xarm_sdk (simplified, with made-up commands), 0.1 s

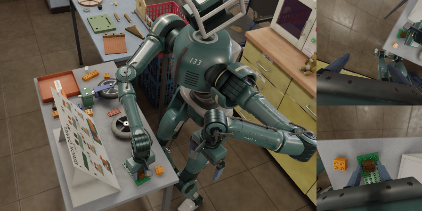R 433 159 29, 0 -1 -100, 100 1 0, 43. L 322 372 278, 0 0 -100, 0 -100 0, 110. Base. Camera 811 729 1129, -43 -55 -71, -82 57 5
right.set_servo_cartesian([433.0, 159.3, 28.6, -179.8, 0.5, 90.3])
right.set_gripper_position(333)
left.set_servo_cartesian([321.8, 371.7, 278.2, 180.0, 0.0, 0.1])
left.set_gripper_position(850)
base.move(0.0, 0.0, 0.0)

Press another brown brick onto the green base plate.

right.set_servo_cartesian([430.2, 148.6, 51.0, -179.8, 0.5, 90.3])
left.set_servo_cartesian([321.4, 371.6, 278.0, 180.0, 0.0, 0.1])
base.move(-0.1, 0.0, 0.0)
